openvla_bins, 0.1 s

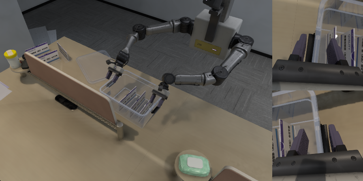R -175 -80 1492, -47 88 3, -80 -44 42, 48. L 120 79 1340, -46 88 3, -80 -44 41, 48. Base. Camera 1940, 1 -70 -72

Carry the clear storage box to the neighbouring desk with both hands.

128 128 128 128 128 128 21 128 128 128 128 128 128 21 128 128 128
